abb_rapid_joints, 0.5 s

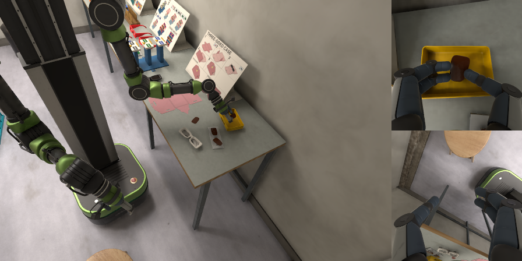R joints -15 10 102 16 -70 162, 574 -47 98, 6 9 -99, -82 -56 -10, 67, tips 0 -43 145, 12 42 146, -12 41 146. L joints 61 6 90 44 -62 69, 411 686 37, 28 58 -77, 90 -43 0, 21, tips 0 21 129, 12 -17 131, -12 -17 130. Torso joints 639. Base. Camera 961 -68 949, -48 44 -76, 59 80 8
T_ROB_R: MoveAbsJ [-15.1,10.4,101.9,16.3,-69.6,161.7], vmax, fine, tool0;
T_ROB_R: g_MoveTo 67.2;
T_ROB_R: Set_thumb [0.0,-42.7,144.9];
T_ROB_R: Set_index [11.5,41.9,146.0];
T_ROB_R: Set_middle [-11.5,41.4,146.3];
T_ROB_L: MoveAbsJ [60.9,5.5,90.4,43.7,-62.0,69.2], vmax, fine, tool0;
T_ROB_L: g_MoveTo 21.0;
T_ROB_L: Set_thumb [0.0,20.9,128.6];
T_ROB_L: Set_index [11.5,-17.3,130.5];
T_ROB_L: Set_middle [-11.5,-17.1,130.2];
Set_torso [638.9];
Set_base [0.0,0.0,0.0];

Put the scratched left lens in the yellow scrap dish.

T_ROB_R: g_MoveTo 67.9;
T_ROB_R: Set_thumb [0.0,-43.7,144.9];
T_ROB_R: Set_index [11.5,42.3,146.1];
T_ROB_R: Set_middle [-11.5,42.4,146.2];
T_ROB_L: MoveAbsJ [60.9,5.5,88.6,44.5,-60.8,67.8], vmax, fine, tool0;
T_ROB_L: g_MoveTo 5.9;
T_ROB_L: Set_thumb [0.0,17.0,127.6];
T_ROB_L: Set_index [11.5,-14.3,129.5];
T_ROB_L: Set_middle [-11.5,-14.1,129.2];
